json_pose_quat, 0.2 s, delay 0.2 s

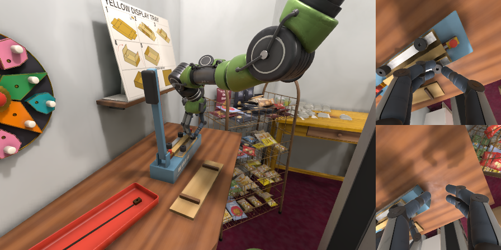R 529 -252 118, 0 0 -100, -48 -88 0, 29, tips 0 -23 145, 12 22 147, -12 22 147. L 485 -99 86, 3 5 -100, -61 -79 -5, 11, tips 0 14 144, 12 -13 145, -12 -14 146. Base. Camera 274 569 382, 31 -88 -35, -94 -34 2
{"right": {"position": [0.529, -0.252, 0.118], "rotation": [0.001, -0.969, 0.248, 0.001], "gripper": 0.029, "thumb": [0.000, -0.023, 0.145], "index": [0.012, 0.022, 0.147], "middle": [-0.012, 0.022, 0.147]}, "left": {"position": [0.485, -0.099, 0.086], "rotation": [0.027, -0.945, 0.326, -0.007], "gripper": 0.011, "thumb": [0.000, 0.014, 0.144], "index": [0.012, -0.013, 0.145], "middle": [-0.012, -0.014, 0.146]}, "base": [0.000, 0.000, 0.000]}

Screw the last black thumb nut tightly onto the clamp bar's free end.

{"right": {"position": [0.529, -0.252, 0.117], "gripper": 0.028, "index": [0.012, 0.023, 0.147]}, "left": {"position": [0.485, -0.098, 0.086], "rotation": [0.024, -0.836, 0.549, -0.013], "gripper": 0.000, "thumb": [0.000, -0.003, 0.136], "index": [0.012, -0.001, 0.141], "middle": [-0.012, 0.001, 0.140]}}
